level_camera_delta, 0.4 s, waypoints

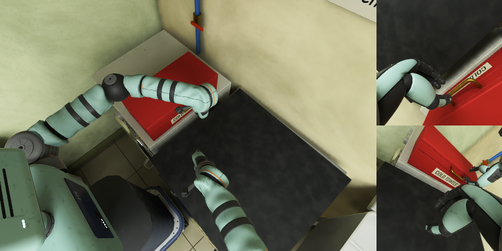R -10 701 175, 0 100 0, -23 0 97, 30, tips 13 18 105, 18 60 105, 3 61 105. L -22 674 407, -43 60 68, -53 -77 35, 22, tips 12 -22 104, 18 -56 105, 4 -56 105. Base. Camera 1693, -6 90 43, 100 7 0

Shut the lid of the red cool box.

R500500500500500500499t500499500i500501501m500500500 L509467486500500500501t500500500i500500500m500500500
